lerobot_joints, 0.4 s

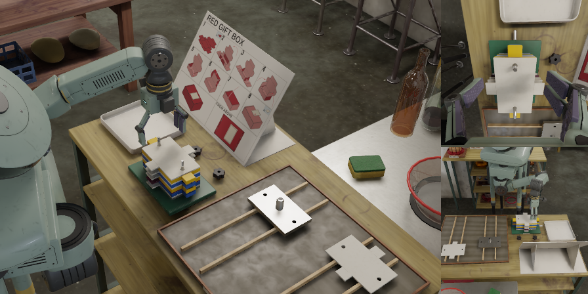R joints -104 110 64 100 64 110 -114, 512 328 144, 0 0 -100, 95 32 0, 103. Torso joints 558. Base. Camera 275 -860 1126, 24 72 -65, 95 -30 3
{"j1.pos": -103.6, "j2.pos": 109.6, "j3.pos": 64.0, "j4.pos": 100.4, "j5.pos": 64.2, "j6.pos": 110.2, "j7.pos": -114.5, "grip.pos": 86, "t1.pos": 557.7, "forward.pos": 0.0, "left.pos": 0.0, "turn_left.pos": 0.0}

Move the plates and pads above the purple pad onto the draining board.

{"j1.pos": -105.8, "j2.pos": 109.8, "j3.pos": 69.0, "j4.pos": 104.4, "j5.pos": 64.6, "j6.pos": 104.1, "j7.pos": -114.0, "grip.pos": 86, "t1.pos": 556.8, "forward.pos": 0.0, "left.pos": 0.0, "turn_left.pos": 0.0}
